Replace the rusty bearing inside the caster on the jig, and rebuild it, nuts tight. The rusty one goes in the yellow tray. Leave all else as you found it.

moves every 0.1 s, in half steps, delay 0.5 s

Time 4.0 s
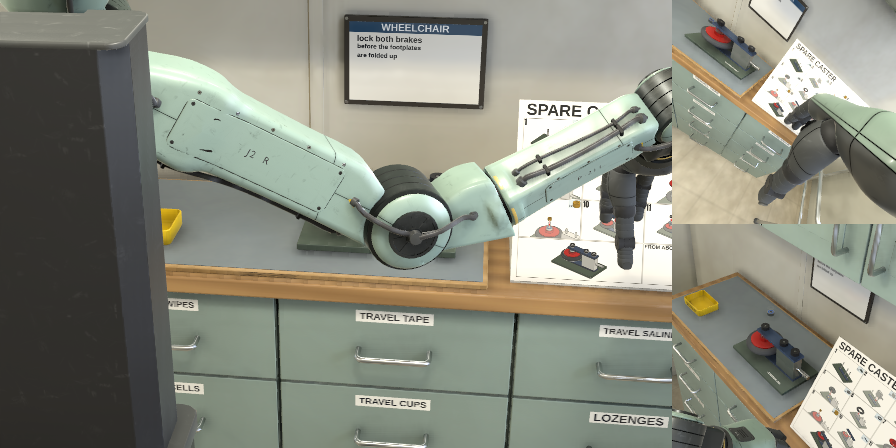C525 R595663595500600500509500600115t519487648i527625649m505626650r484626645e518633545

hold
B504500500
B515500500
B529500500
B540500500
B546500500
B546500500
B540500500
B530500500
B516500500
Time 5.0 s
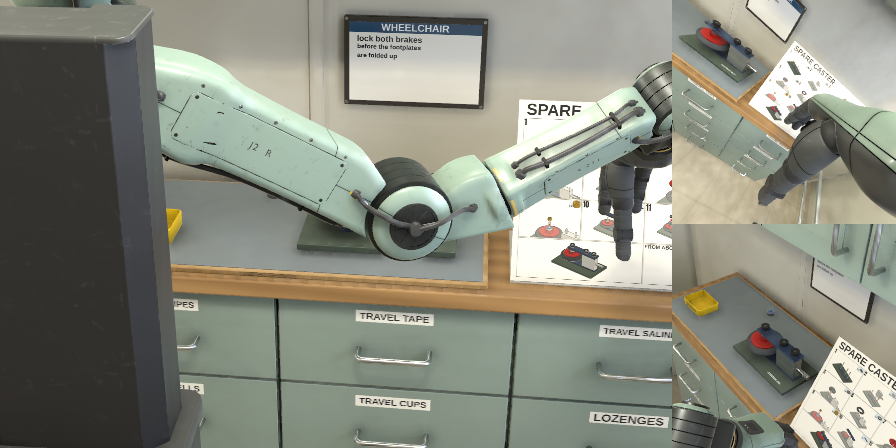C525 R596663603500600501509499600115t519487648i527625649m505626650r484626645e519633552

hold
hold
hold
hold
hold
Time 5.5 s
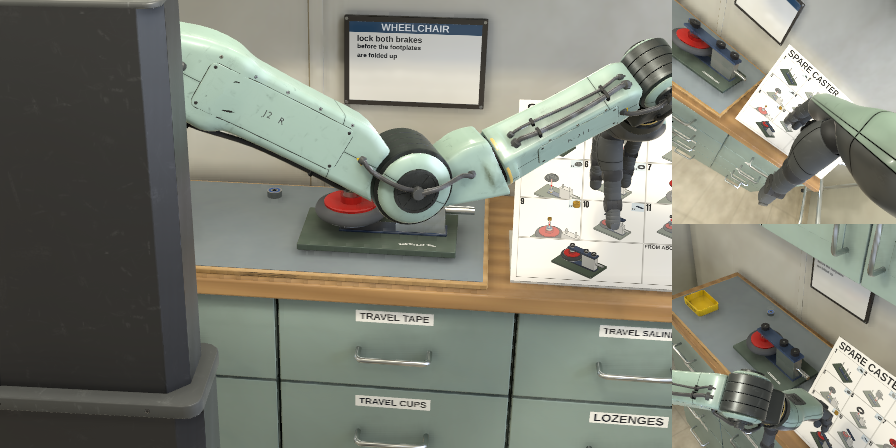C525 R598664625500600500509500600115t519487648i527625649m505626650r484626645e521633574

hold
Ri501500500r500497500
Ri502500500m501500500r500471500
Ri503500500m502500500r501436480
Rm503500500r502431450
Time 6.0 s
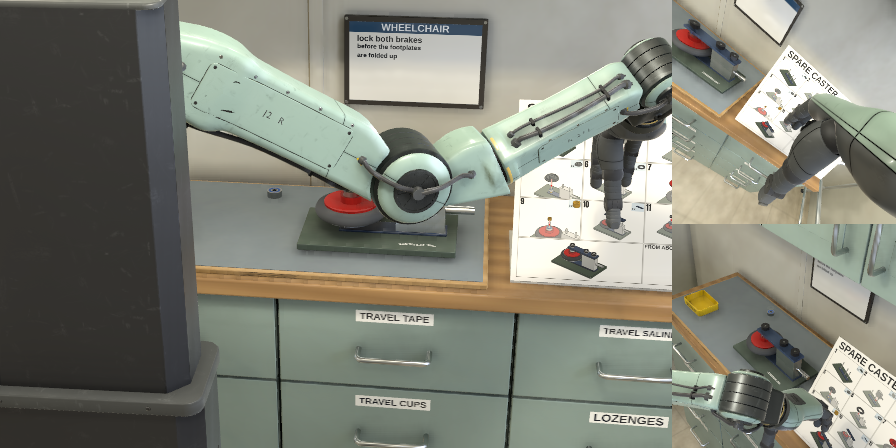C525 R598663625500600500509500600115t519487648i527625649m505626650r484626645e521633575

Rr503455442
R500500500r502485459
hold
Rr500499492
R498500501t500502501i500495501m500498500r500500495
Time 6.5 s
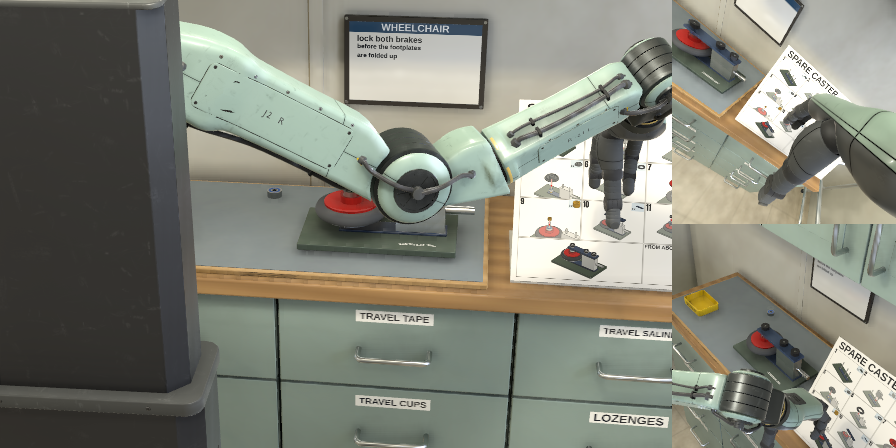C525 R598663625500600500509500600115t519487648i530625649m507626650r484576636e521633575

R494500506500504500500t500505501i500492501m500494500
R488500512500508500500t500509501i500490500m500491500r500501499
R482498520500512500500t500511501i500490500m500490500
R473498530500518500500t500510501i500490500m500490500
R463500543500524500500t500506500i500490500m500489500
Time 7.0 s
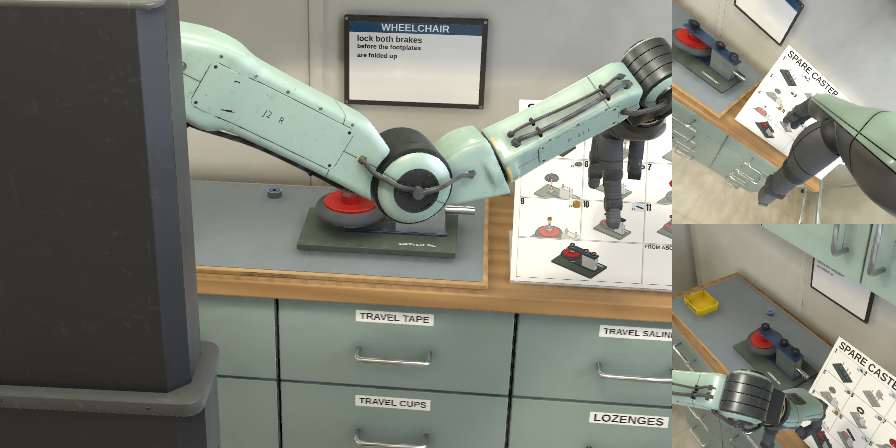C525 R598663625500600500509500600115t519487648i530624650m508625650r487548581e521633575

R454500552500530500500t500504499i500489500m500489500
R450498557500532500500t500502498i500489500m500489500
R447498559500534500500t500506499i501489500m500489500
R447498559500536500500t500509500i500489500m500489500
R448498561500536500500t500510500i500489500m500489500
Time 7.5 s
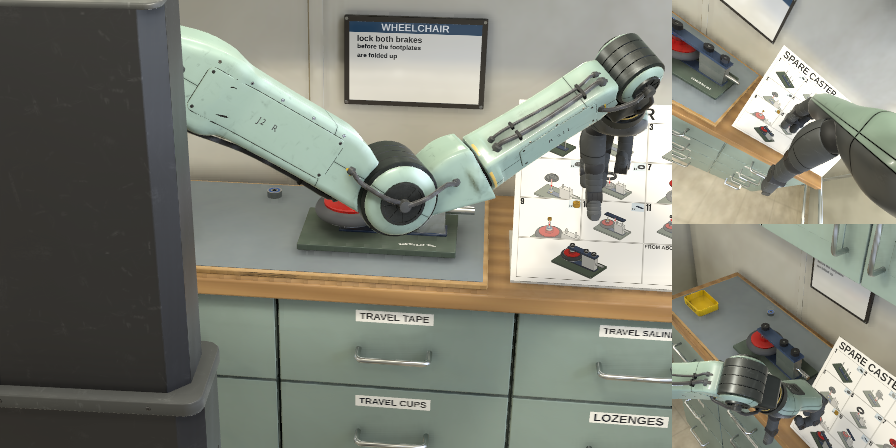C525 R593663630500600500522500598090t520501651i530608650m508612650r487548580e516638577

R448498561500534500500t500511500i500493500m500489500
R446500562500534500500t500511500i500495500m500494500
R446500562500536500500t500511500i500496500m500495500
R447500559500536500500t500511500m500496500
R447500559500536500500t500503499i500497499m500497499r500500499
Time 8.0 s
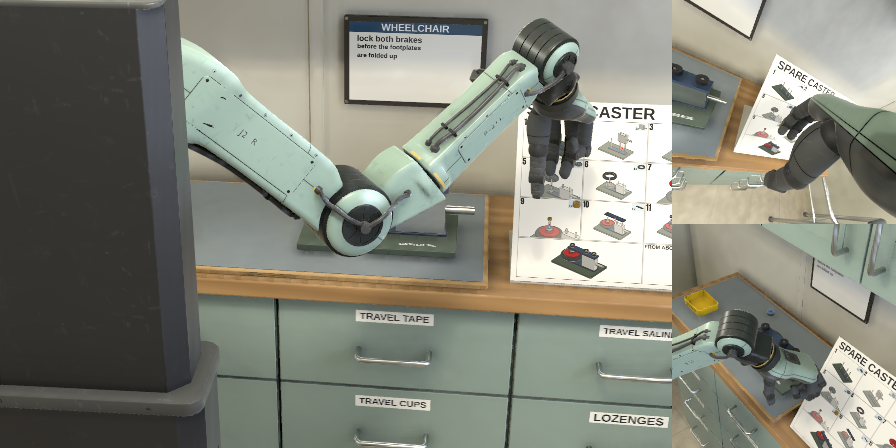C525 R577663648500600500555500583061t520511649i530589650m508593650r487548580e500651587

R445500560498536501500t501517497i499490498m500489497r500500497
R446500562498534501500t500501500i501500500m500499500r500499500
R449500560499534498500t500500501i500501501r500500501
R452500556499534498500t499496501i501505501
R455500550500530500500
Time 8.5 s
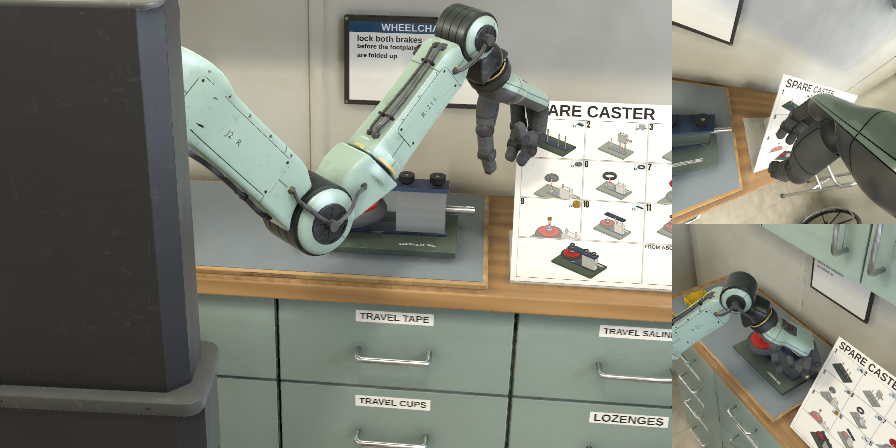C525 R564663663500600501578500562039t520525649i530583650m508584650r486549580e490655595

R463502543500524500500
R473508532500518500500i500501500
R482526520500512500500
R490538511500506500500
R495528503
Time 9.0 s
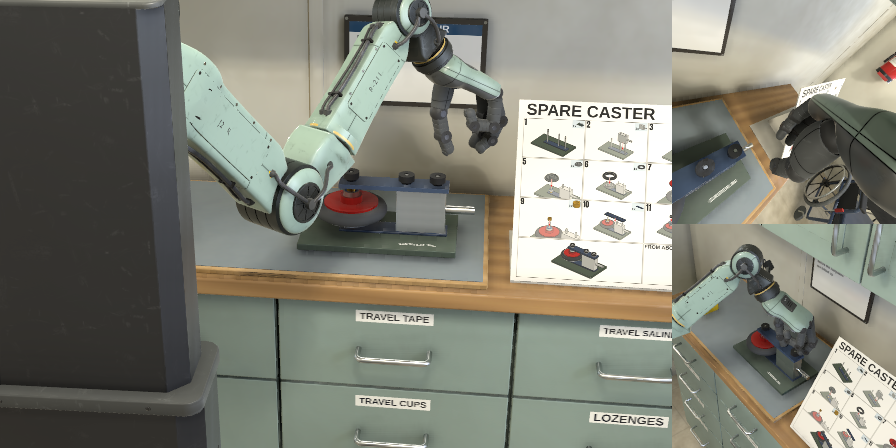C525 R549663681500600500595500530033t520529648i531582650m508582650r486548580e478653610

hold
hold
hold
hold
R500508504
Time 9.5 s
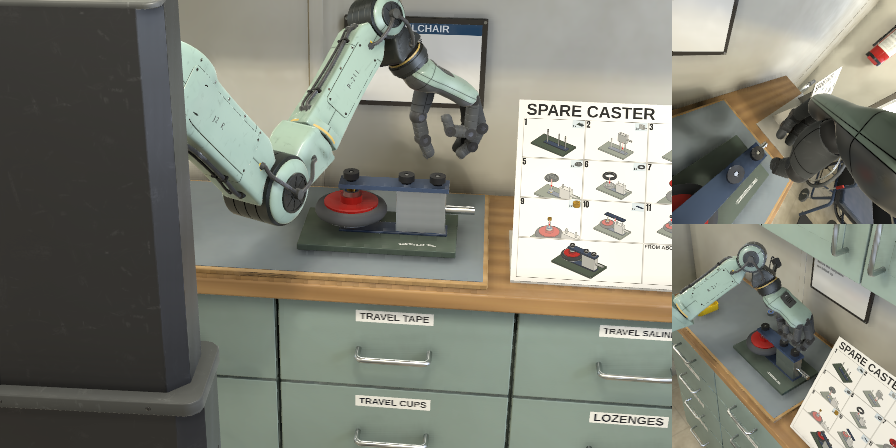C525 R544669686500600500598500520034t519530648i531583650m508582650r486548580e475653613

R498514508
R496518509
R496518509
R496516509500502500500
R498516508
R498516508
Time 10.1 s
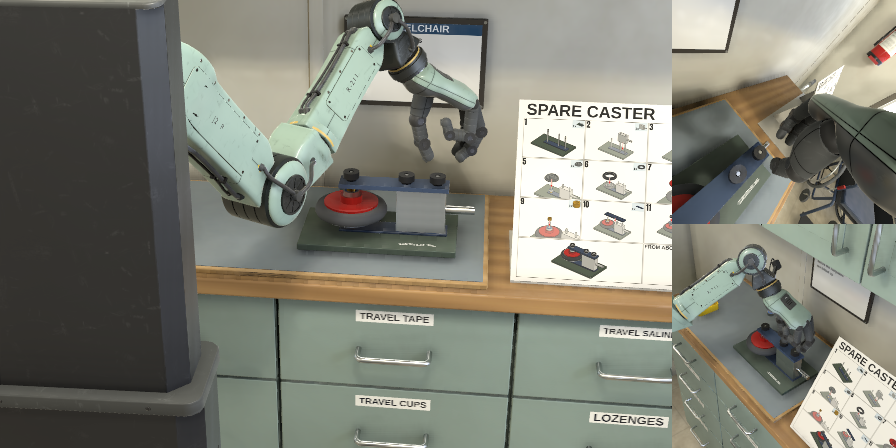C525 R544671687500600500598500520034t519530648i531583650m508582650r486548580e474653612

R498516508
R496518509
R496518509
R499522505
R501524502
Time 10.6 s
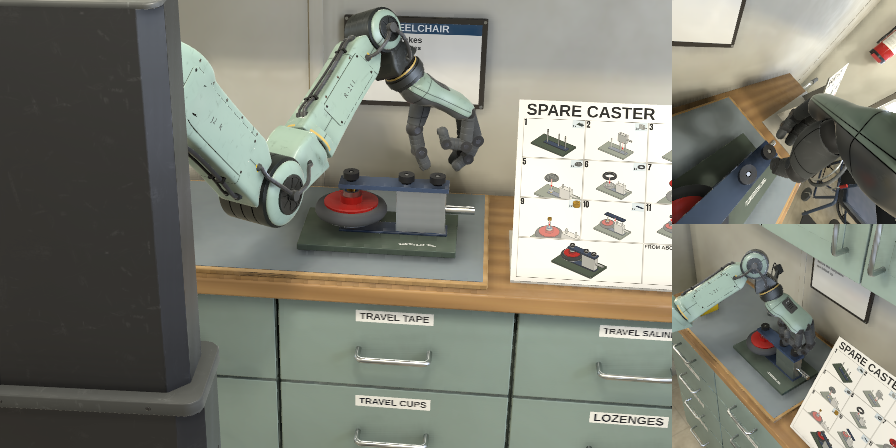C525 R543675689500600500598500519034t519530648i531583650m508582650r486548580e473653613

R500516500
hold
hold
Rt500501500i500498500m500499500
Rt500504500i500495500m500495500
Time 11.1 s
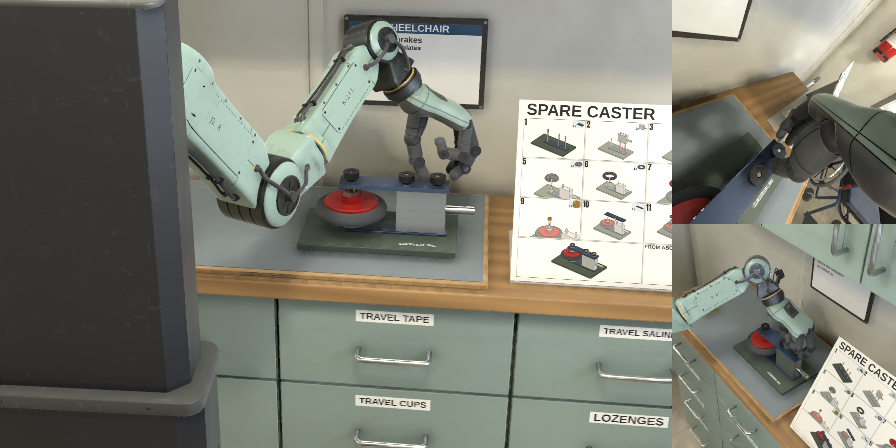C525 R543681691500600500598500519034t519530648i531583650m508582650r486548580e472654613

hold
Rt500504500i500495500m500495500
Rt500503500i500495500m500495500
Rt500503500i500495500m500495500
Rt500499500i500495500m500495500
Rt500505499i499497499m500498499
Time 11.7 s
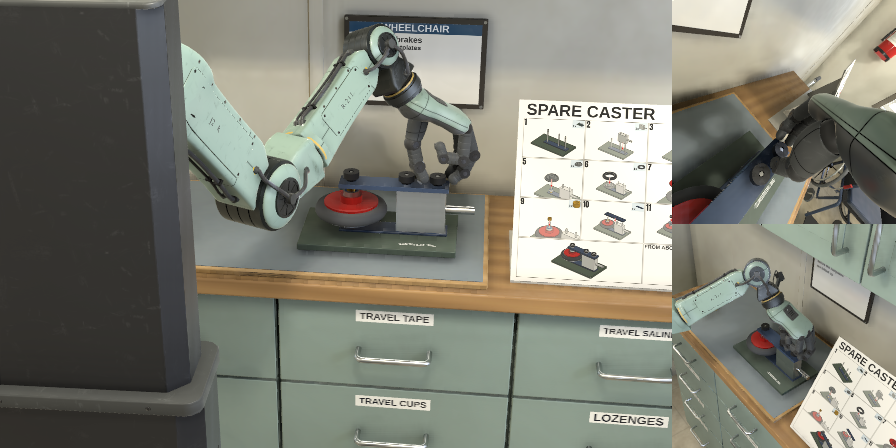C525 R543682691500600500598500519027t520533648i531579650m508578650r486548580e472654612

Rt502519495i498491497m500492496r500500497
Rt503533488i497485494m499486493r500500496
R499500498500496500500t504536485i497483493m499484492
R500498500500468500500t504535485i497481493m499483492r500500497
R502498499500440500500t504534486r500500497
R502498499500428500500r500500497
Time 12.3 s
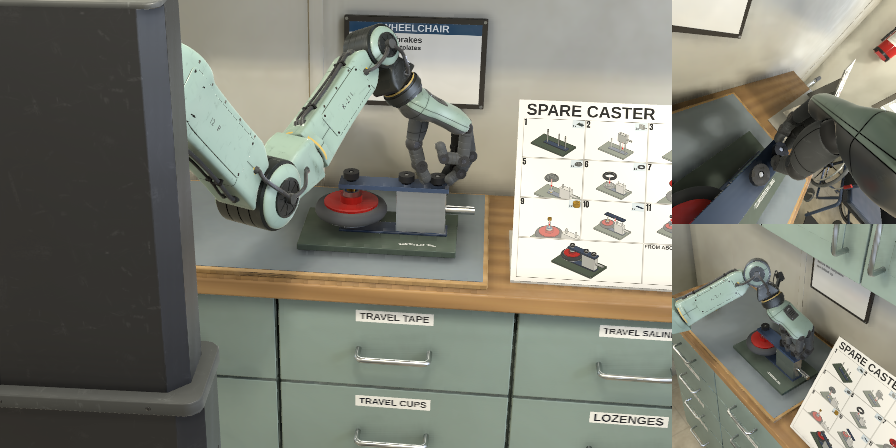C525 R543682691500600500598500519021t520534648i531574650m508573650r486548580e472654612

R500498500501428502500r500501497
R500500500501428502500r500501497
R500500500503428501500
R500498500501428502500r500501497
R500500500501428502500
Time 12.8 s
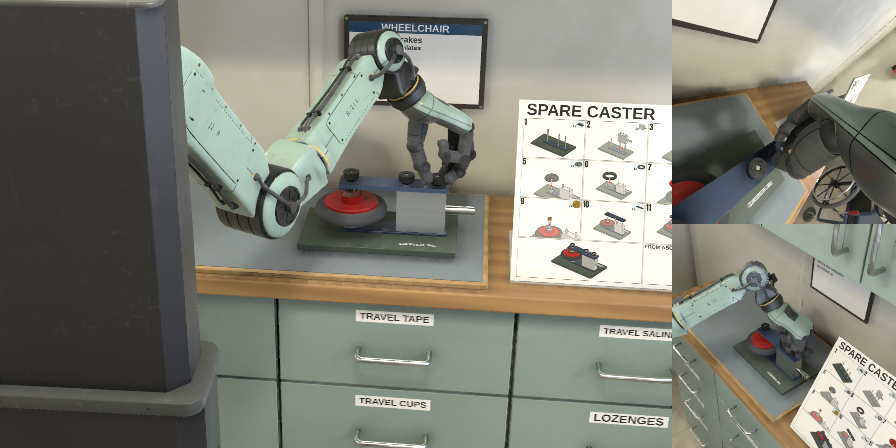C525 R542682691500600499588500548016t520538648i531573650m508572649r487549574e474657606

R500500500501436502500t502525491i498487495m499488495
R500498500501462502500t500507498i499496499m500497499r500499501
Rt500499500i500501500m500501500r500499502
hold
R498500501500500500500i500501500m500501500
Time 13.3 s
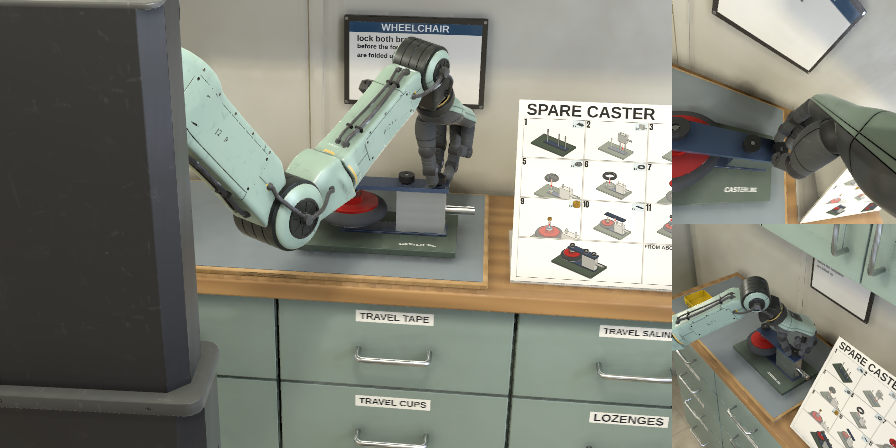C525 R543682691500600499536500593016t520538648i531573650m508572649r486550570e483655603

Rt500500499m500501500
Rt500498500i500503500m500503500
Rt499494500i499508500m500508500r500500503
Rt499493501i499509500m500510500r500499506
Rt499496500i499505499m500506500r500499507
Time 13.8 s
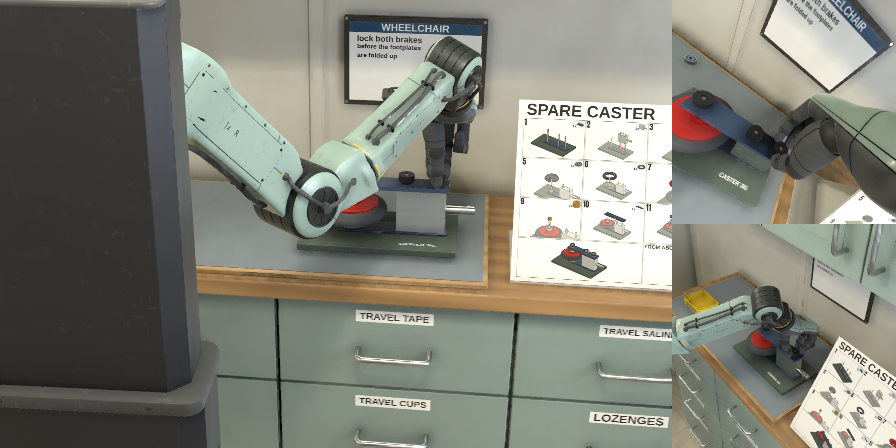C525 R543682691500600500513500599020t521535648i531575650m508574650r486549571e486653603

Rt500499500i500501500m500501500
Rt500501500r500500503
R504500502
R520500518
R534498534r500500501
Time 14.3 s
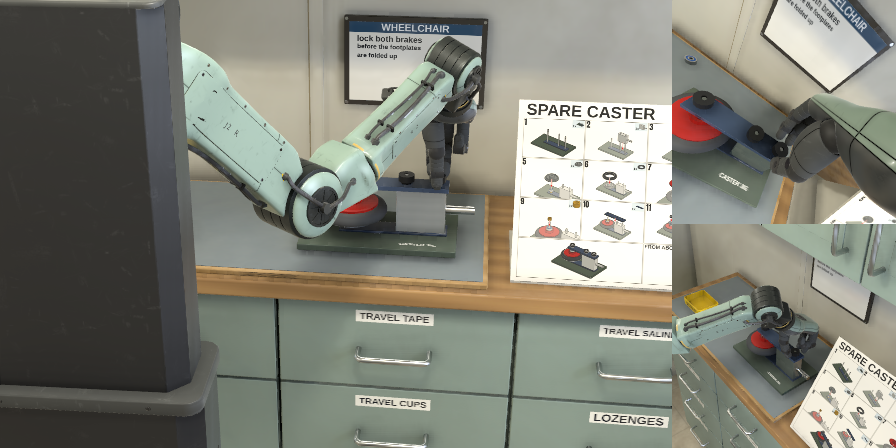C525 R542682692500600500513500599035t520529648i531583650m508583650r487549575e486653603

R527498538
R508500537t500506500
R483500533t501507500
R464498526t503507499
R454498508t506506499
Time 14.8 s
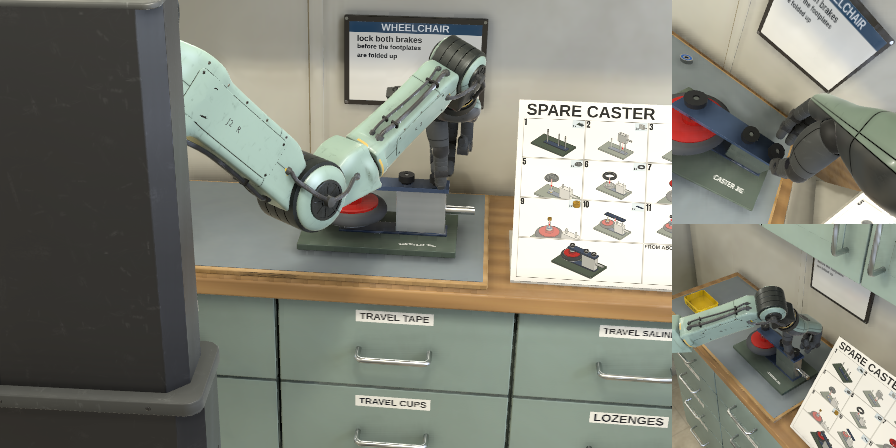C525 R546682695500600500513500599039t520525649i531583650m508582649r487548579e489648606

R453502491t509501500
R469504472t508495502
R492504463t505493502
R517500467t500494501
R532500476t498495501
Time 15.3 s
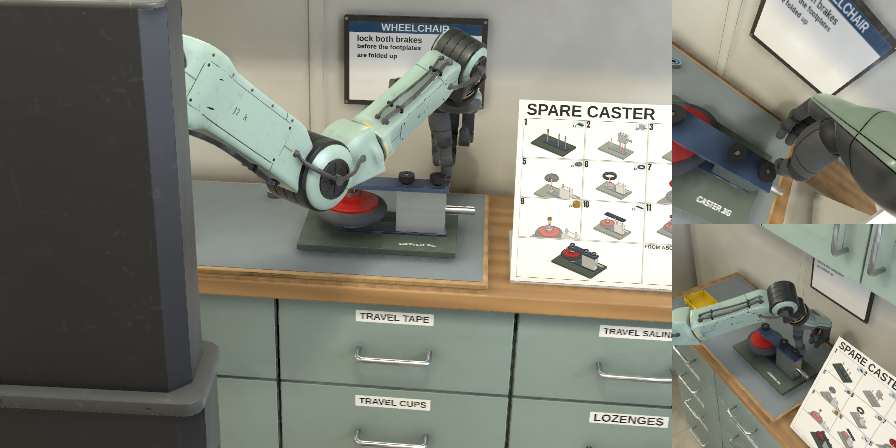C525 R545681702500600500513500599029t513535647i531583650m508582649r487548580e489646610

R540500493t494495500
R543500507t490498500
R535500524t489504499
R514500536t491509499
R485500537t496510499
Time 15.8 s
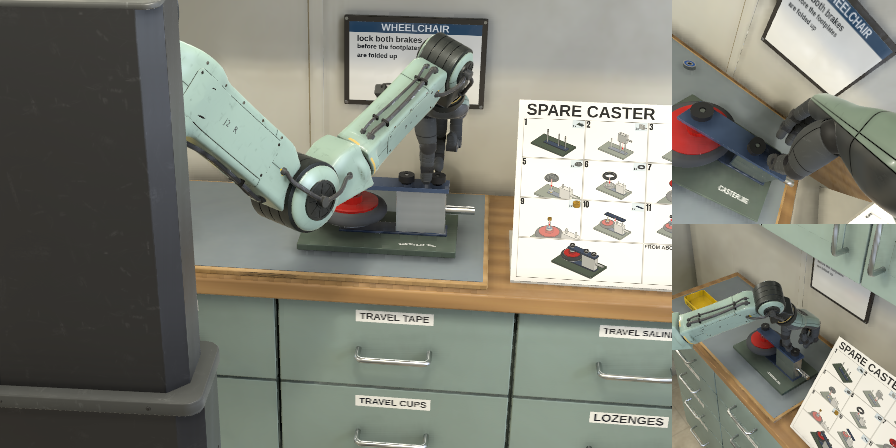C525 R541682695500600500513500599034t529530649i531583650m508582649r487548580e486651606

R464498526t499509499
R455498506t503507499
R454500490t507503500
R470502473t508495502
R491504461t507491502
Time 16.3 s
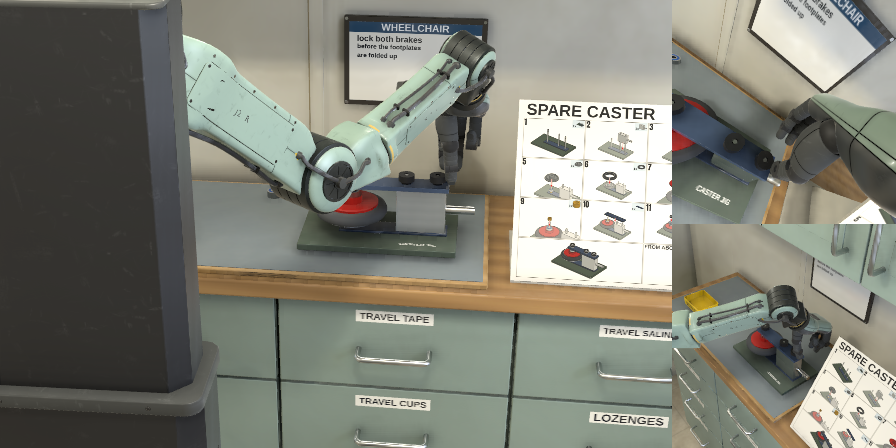C525 R548682700499600500513500599037t516526649i531583650m508582649r487548580e491646609

R514504452t504488503
R527502452t499487502
R523502468t495488502
R511502487t495494500
R500502500t497500500
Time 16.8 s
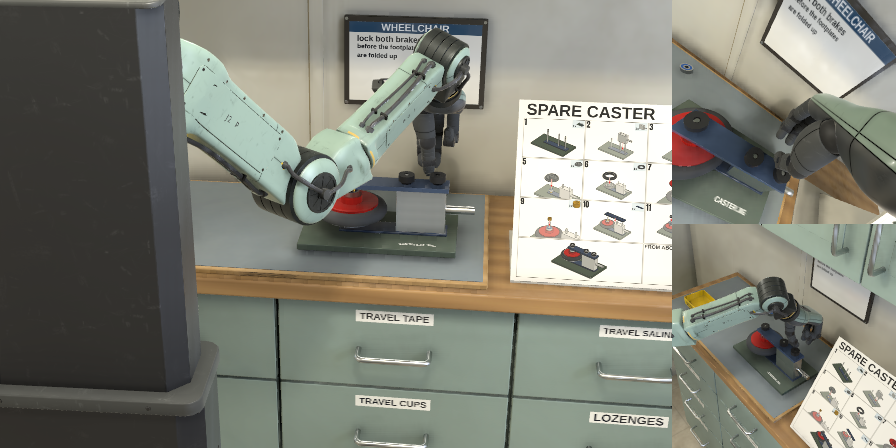C525 R539681699500600500512499599022t520541646i531583650m508582649r487548580e485650608

Rt499503500
hold
R499498498t500502500
hold
hold
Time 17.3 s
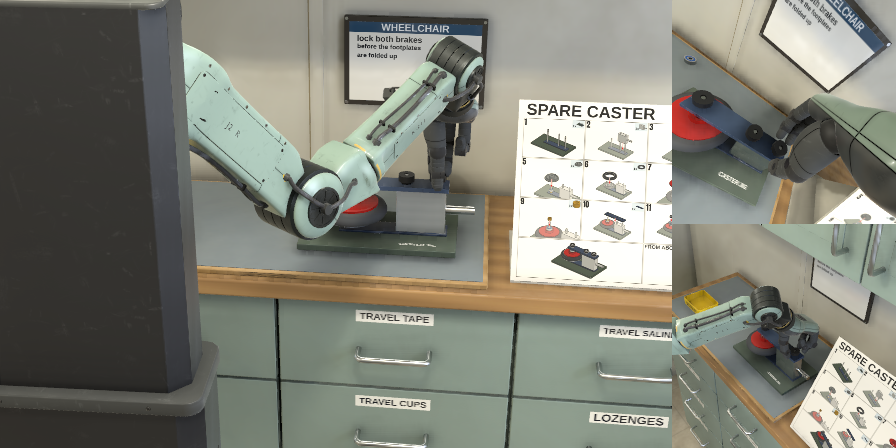C525 R543682691500600500513500599038t520526649i531583650m508582649r487548580e486653603

hold
R517500518
R534500534
R529498538
R511500538t500505499
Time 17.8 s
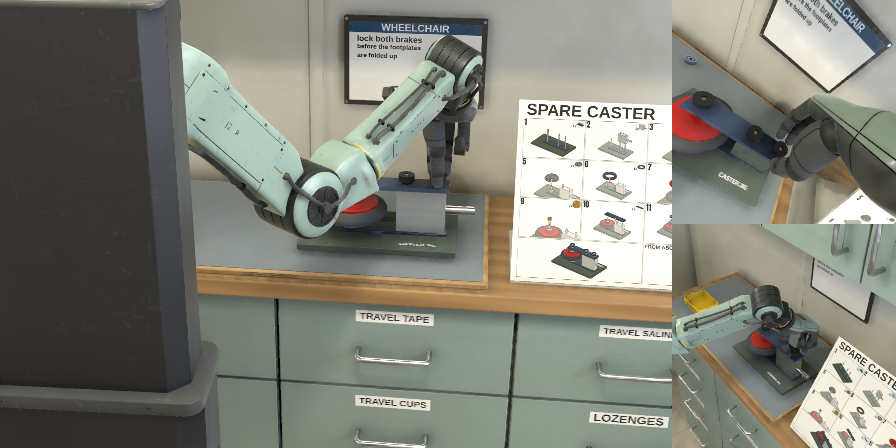C525 R543681691500600500513500599035t520529649i531583650m508582649r487548580e486652603

R485498534t501507499
R465498527t503507499
R455498510t506507499
R453502491t509502500
R468502473t508495501
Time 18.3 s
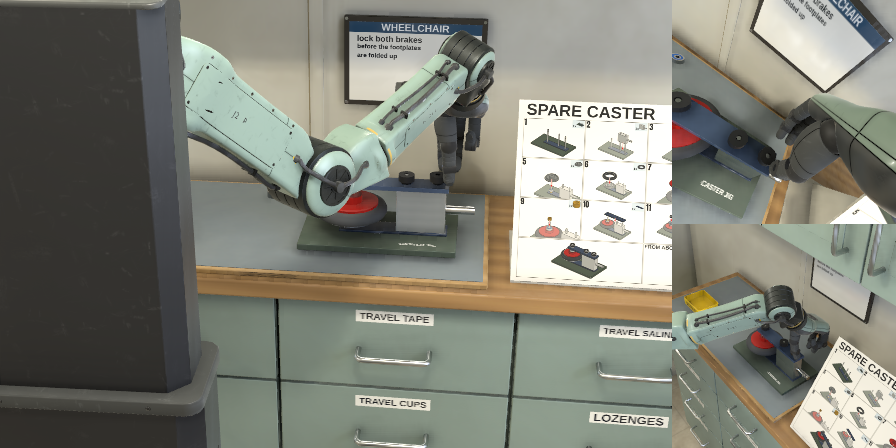C525 R548682697499600500513500599039t518525649i531583650m508582649r487548580e490647608

R489502465t505493502
R513500467t502494501
R533502474t499494501
R541502490t496495501
R543500507t491496501
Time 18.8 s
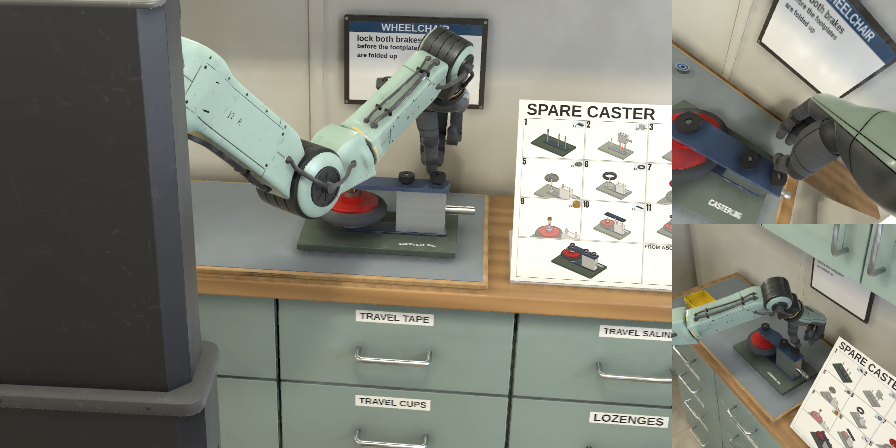C525 R539681700500600500513500599028t522536647i531583650m508582649r487548580e485650608

R535500521t490502500
R518500534t489509499
R487500538t494511498
R466498529t497512498
R455498510t503510499
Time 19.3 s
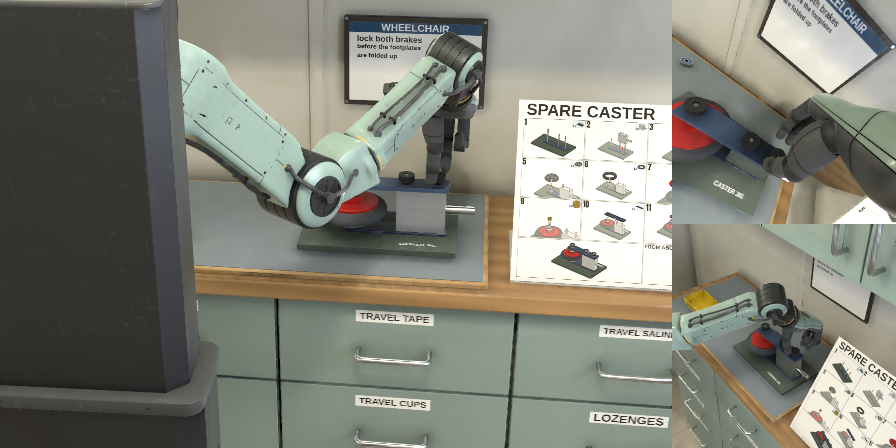C525 R545681695500600500513500599044t527520650i531583650m508582649r487548580e489649607

R454500492t508506500
R467504475t510498502
R488504463t508493502
R514504464t504490502
R532502472t500488502
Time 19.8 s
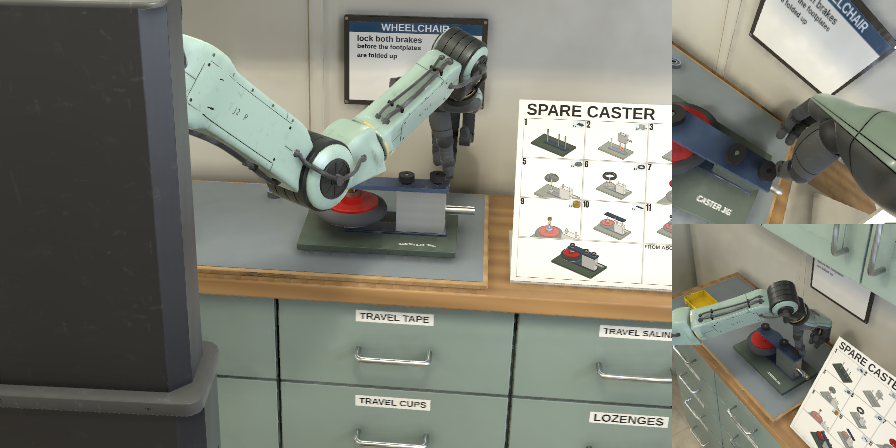C525 R545681702500600500513500599031t510532647i531583650m508582649r487548580e490645610

R543502486t496488502
R549502504t491492501
R536502523t490501500
R511502535t494505499
R483500533t497505499
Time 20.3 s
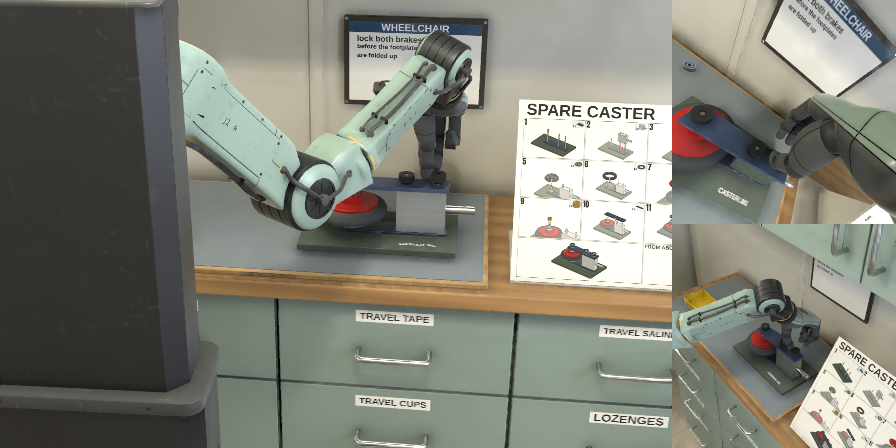C525 R541681696500600500513500599030t529533648i531583650m508582649r487548580e486651606

R463498524t499505499
R456498507
R455502491t507501501
R469504474t508495502
R488504460t506492502
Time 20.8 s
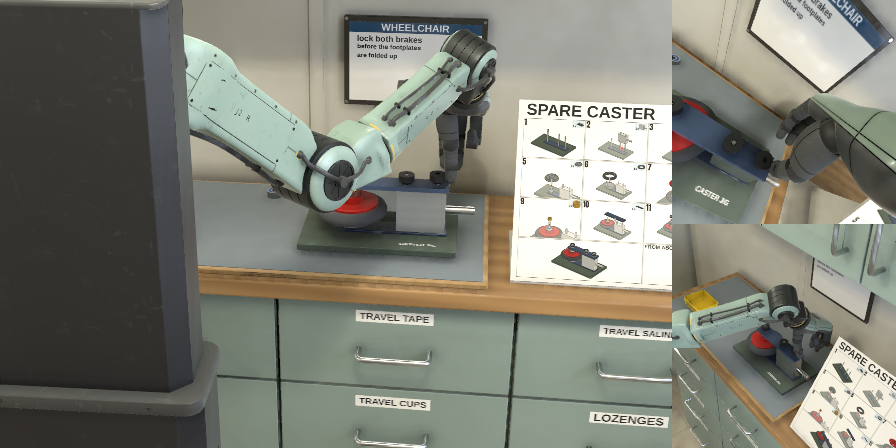C525 R548681700499600500513500599038t517525649i531583650m508582649r487548580e491645609

R513502451t502491502
R527502452
R522500471t498496501
Rt498500500
R497500499t498502499
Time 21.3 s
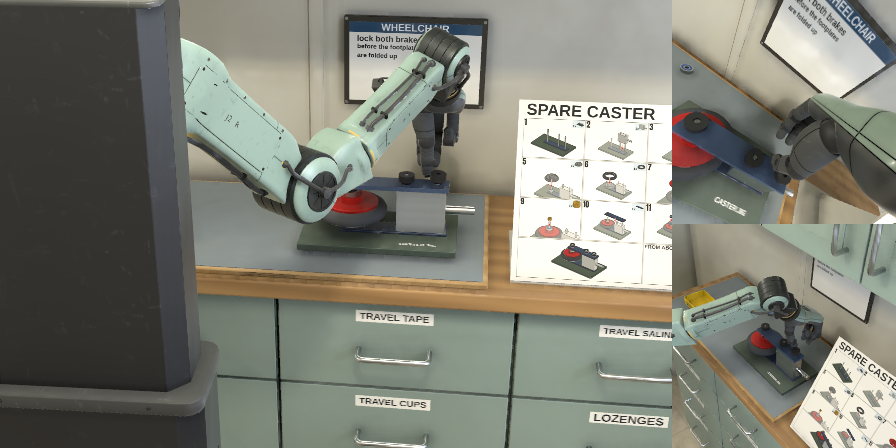C525 R539681699500600500513500599030t521534648i531583650m508582649r487548580e486650608

Rt499506499i500498500m500499500
Rt499507499i500494500m500496500
hold
Rt500504500i500494500m500496500
Rt500503500i500494500m500496500
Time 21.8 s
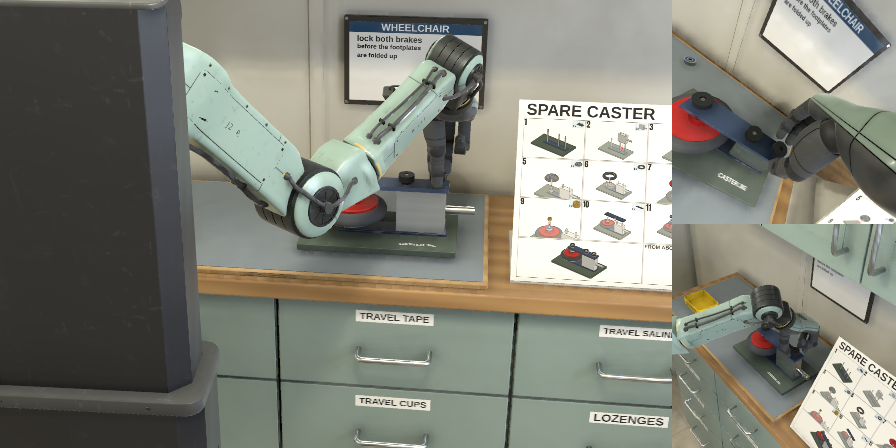C525 R543681691500600500513500599037t521527650i531583650m508582649r487548580e486652603

Rt500503500i500494500m500496500
Rt500499500i500499499m500496500
Ri500500499m500496500
Rt500504499i499496499m500499500
Rt501509498i499493499m500498499r500500497
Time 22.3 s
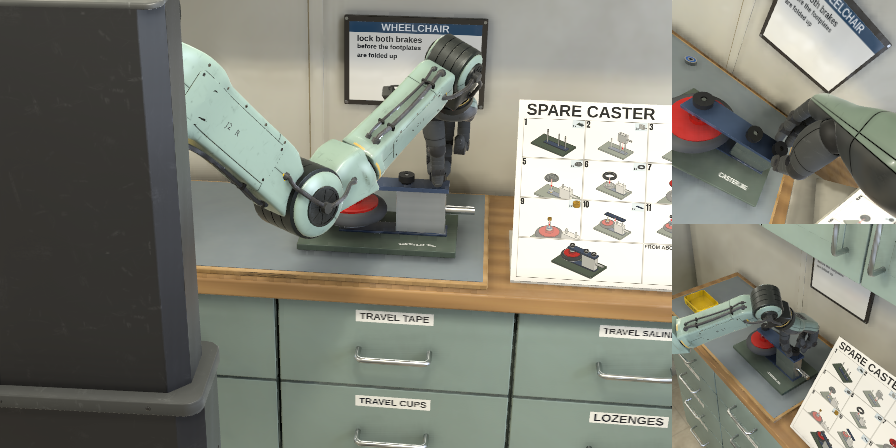C525 R543681691500600500513500599024t520534649i531576650m508578650r487548580e486652604

Rt501510498i499493499m500497498r500500496
hold
Rr500500496
Ri499494498
Rr500500497
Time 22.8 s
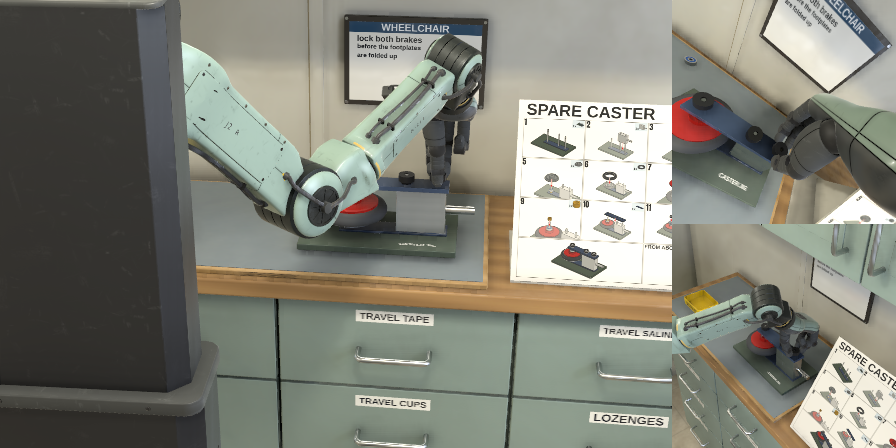C525 R543681691500600500513500599020t519534649i531573650m508575650r487548580e486652604

R500498500t501509498r500501497
R500486500
R500474500i499494498r500501497
R499476503t502510498r500501497
R497486506r500501497
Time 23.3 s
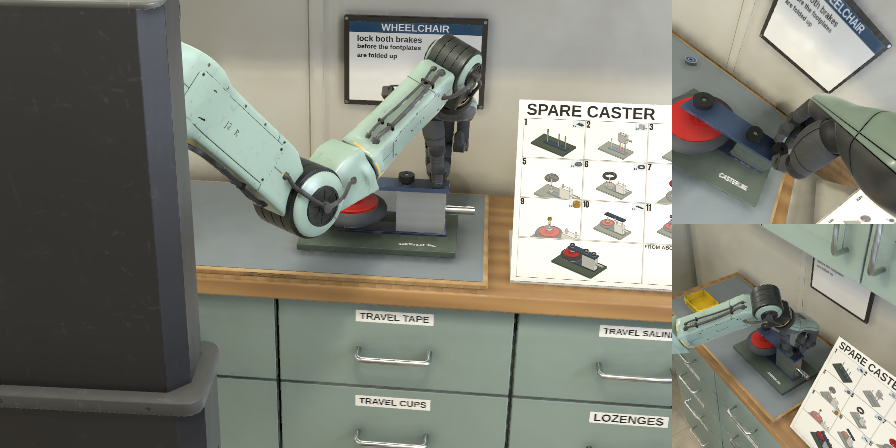C525 R543681691500600500513500599019t519535649i531573650m508574649r487548574e486652604

R494494517r500501498
R489498532i499493498m500496499r500502499
R482498545t502511497
R478502557
R474514571t502512497
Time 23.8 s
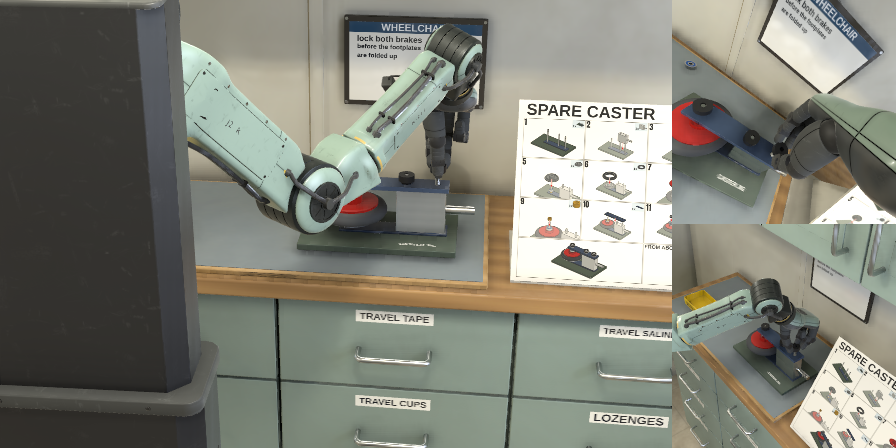C525 R542677692500600500513500599019t519536649i531572650m508574649r486550569e487651605

R473532576i498492498
R474552574t502512497
R476568565
R480578556
R483582547
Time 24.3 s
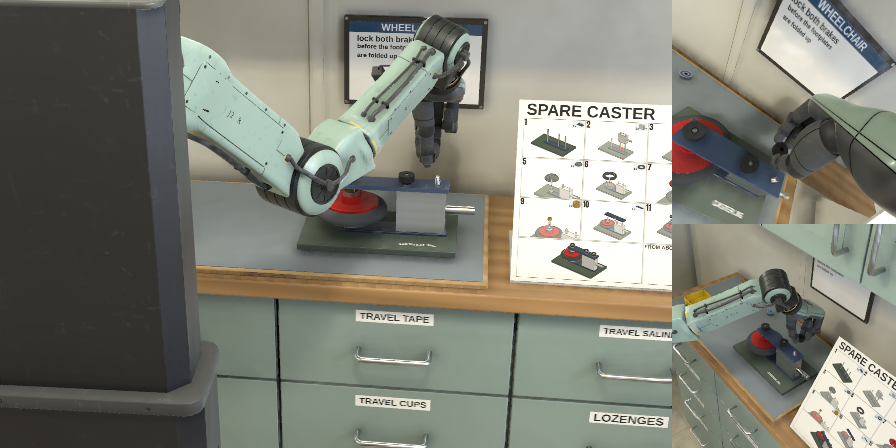C525 R537678706499600500513501599018t519536648i532572650m508574650r486552568e486646613

R487580533
R490570522
R495550512
R499528503
R501514497
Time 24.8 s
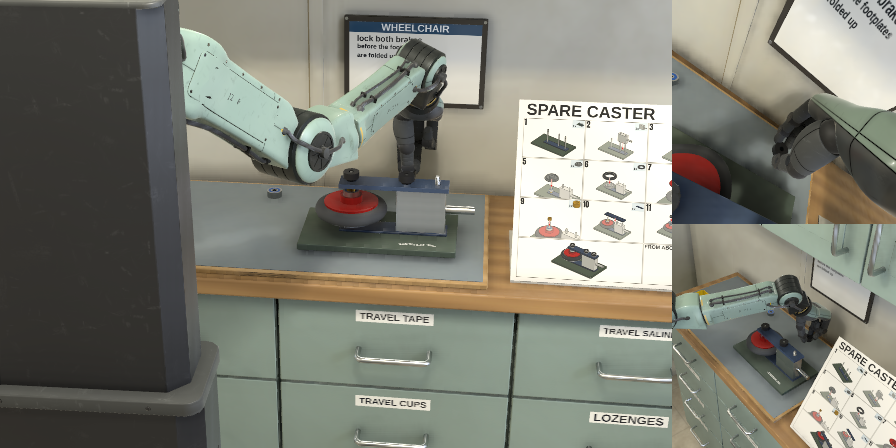C525 R532694722499600499513501599018t519536648i531572651m508574650r486552568e484640621

hold
hold
hold
hold
hold
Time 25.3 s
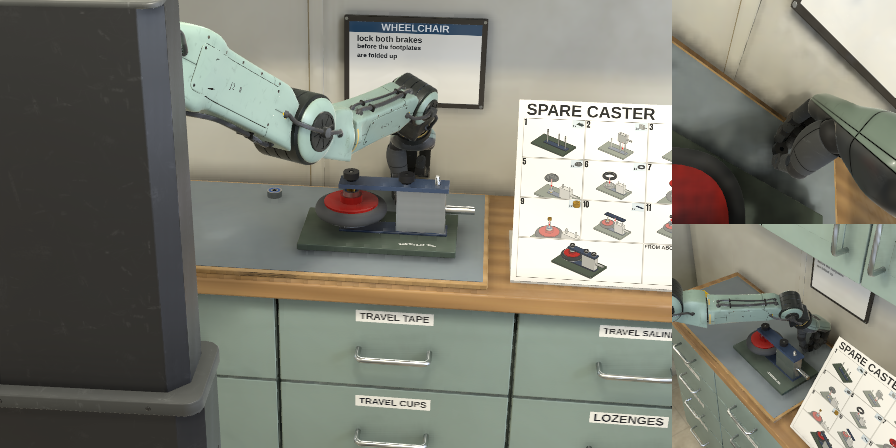C525 R530708726500600500513500599018t519536648i531572651m508574650r486552568e484635625

Rt502509498i499493498m500497499
Rt501503499i500498499m500499499
Rt500499500i500501500m500501500
hold
Rt500499500i499501500m500501500
Ri500501500m500501500
Rt500497500i500503500m500504500
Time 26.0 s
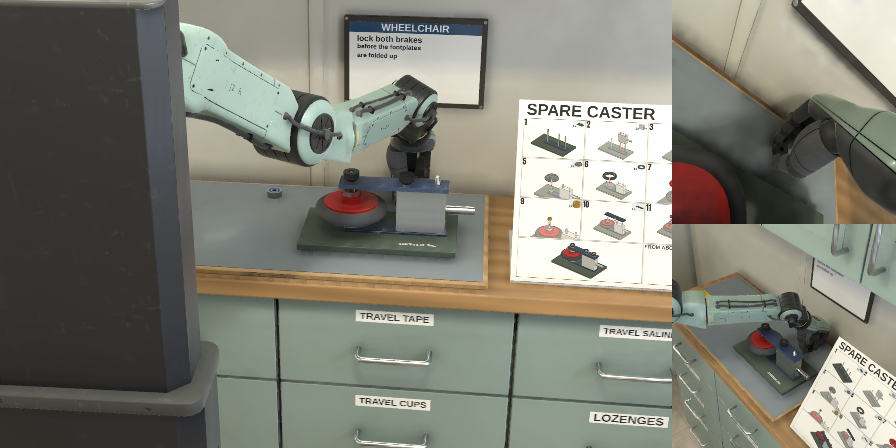C525 R530708726500600500513500599018t519536649i531572651m508574650r486552568e484635625

Rt500494500i500509499m500508500r500498503
Ri499510499r500497507
Rt500497500i499506499m500504500r500497508
R501494502t501500500i500501500r500498507
R501470502m500499500r500499505
R500442500
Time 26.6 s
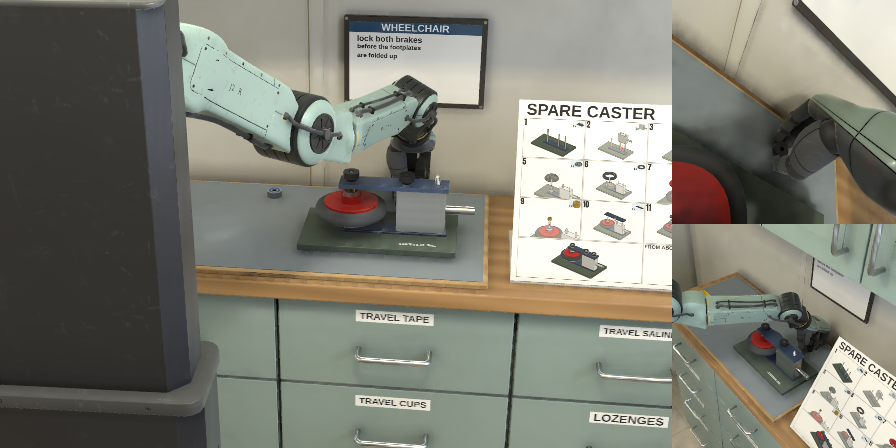C525 R530709726500600500513500599025t519533649i531576651m508578650r486552568e484636625

R500422496500504500500r500500502
R500412493500508500500
R500410488498514501500
R497414483498518501500
R498428478498524501500
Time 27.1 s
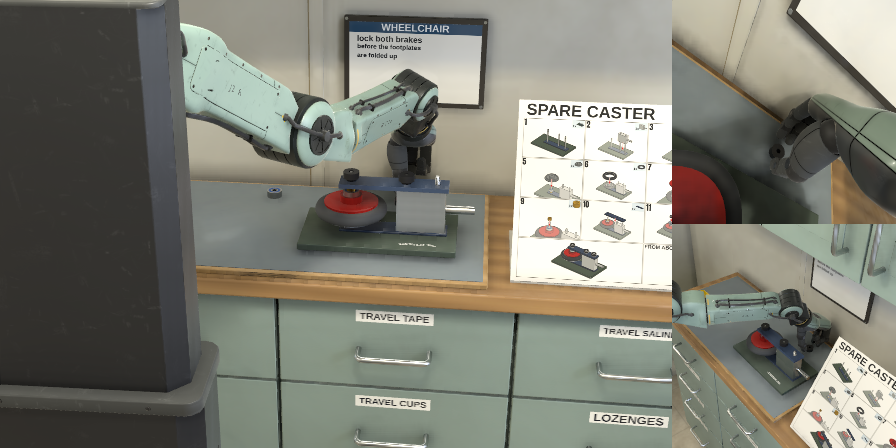C525 R530704726500600500513500599035t520529649i531583650m508583650r487548578e484636625

R500448472498530501500
R499472470498534501500
R498492469498534501500
R498500469497534499500
R500502468499534498500
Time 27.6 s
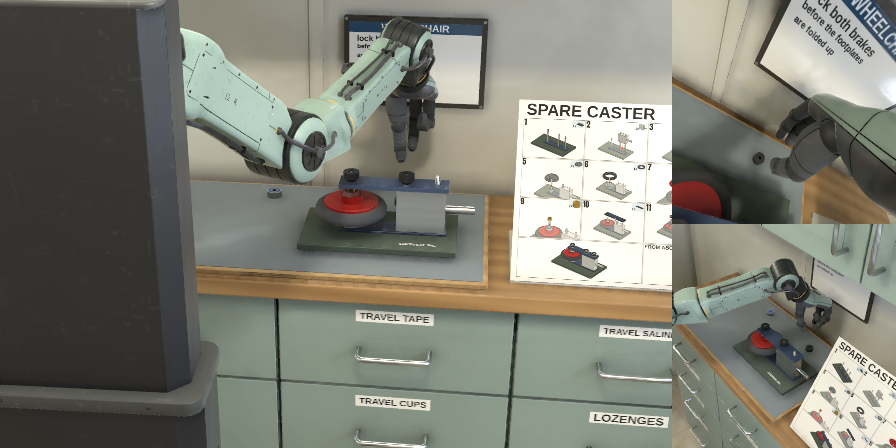C525 R530681723500600501525499597034t520529649i531583650m508582650r487548579e481641622

R501500469500536500500
R498502469498536501500
R498500469497534499500
R500500468497534499500
R500500468500536500500
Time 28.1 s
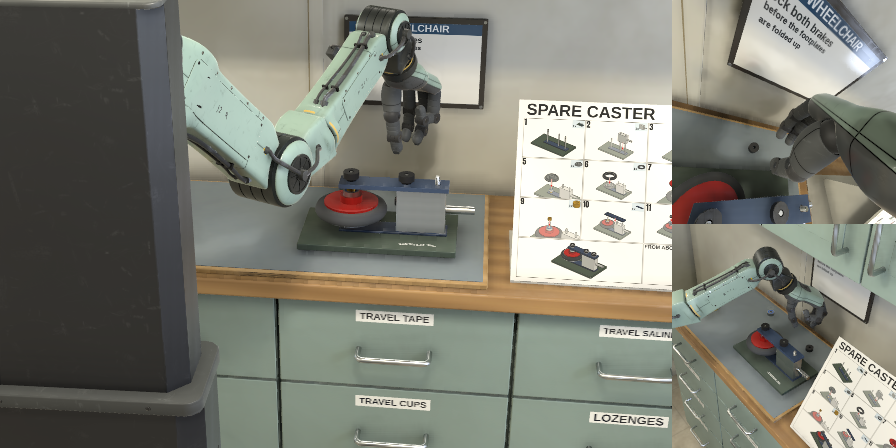C525 R530675714500600500555500584034t520529649i531583650m508582650r487548579e476648618

R498502469500536500500
R498500469497534499500
R501500469497534499500
R500502472498532501500
R499500475498528501500
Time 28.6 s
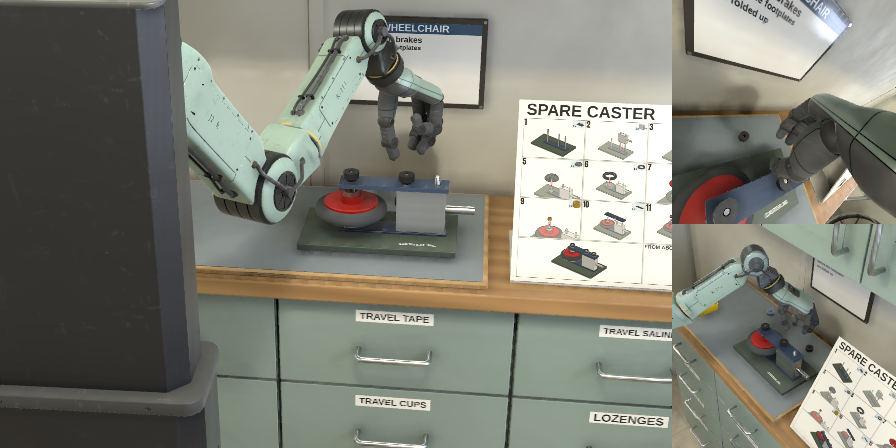C525 R530676705500600501580500560034t520529649i531583650m508582650r487548579e471653614

R500500479497524499500
R500500484499518498500
R498500489500512500500
R499500494498506501500
R501500497498502501500
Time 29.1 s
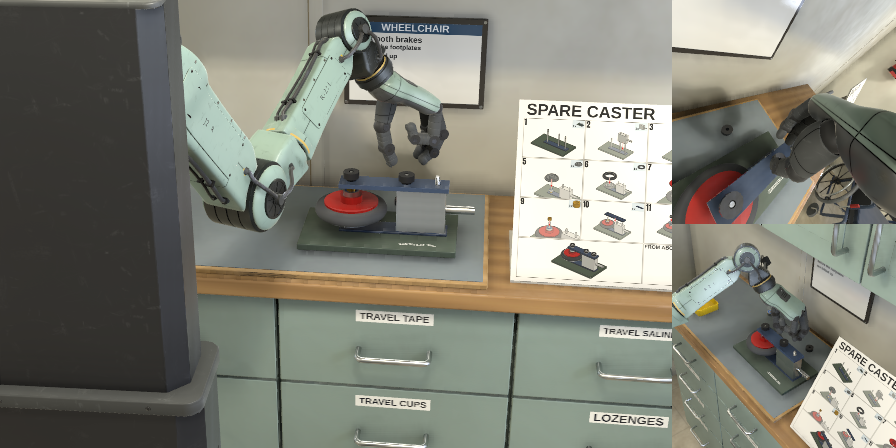C525 R530676697500600501595500532034t520529649i531583650m508582650r487548579e467655613

hold
R500500500
hold
hold
R500516500
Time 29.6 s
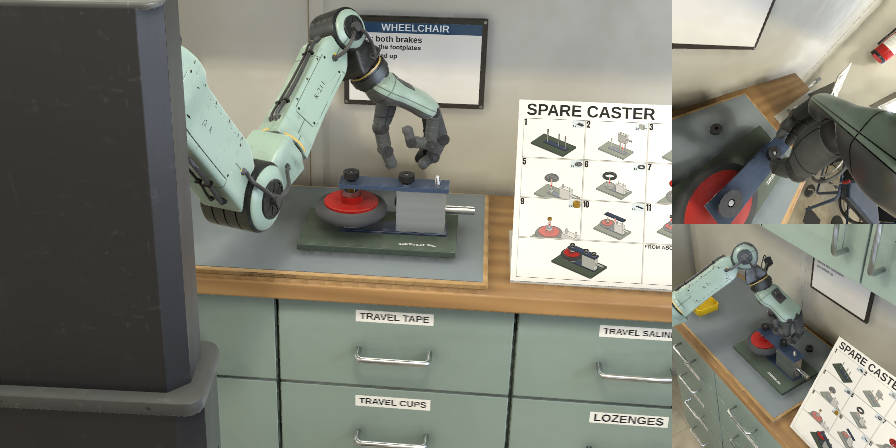C525 R529676693500600500598500520034t520529649i531583650m508582650r487548579e466656613

R500532500500502500500
R500532500
R500520500
R499510498
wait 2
Rt500501500i500499500m500499500
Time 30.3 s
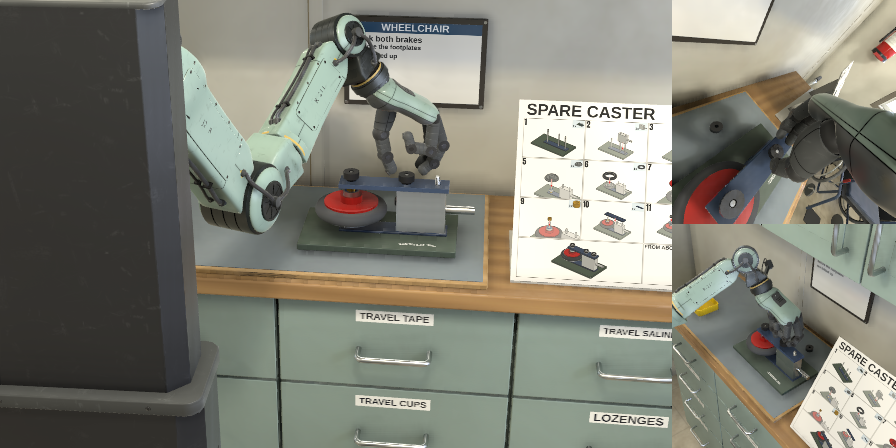C525 R529680693500600500598500519034t520529649i531583650m508582650r487548579e466657612

Rt500505500i500495500m500496500
Rm500496500
R500500500t500504500i500495500m500495500
Rt500504500i500495500m500495500
Rt500504500i500495500m500495500
Rt499499500i500495500m500495500
